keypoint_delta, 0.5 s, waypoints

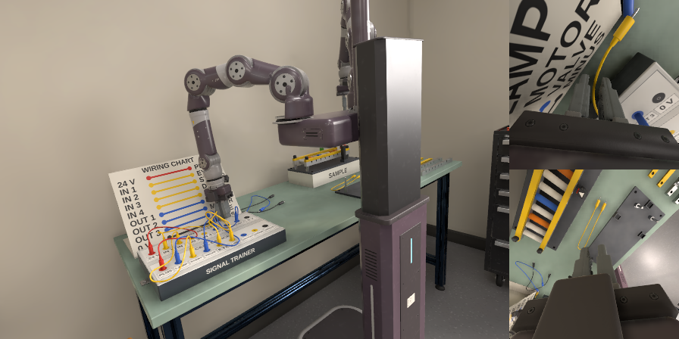R 460 61 1391, 0 100 1, 99 0 -17, 13. L -160 385 964, 12 99 -7, 87 -14 -47, 18. Base. Camera 1240, -3 22 98, 99 12 0

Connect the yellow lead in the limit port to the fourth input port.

R500500500 L500501500484503509516498492 B500500500
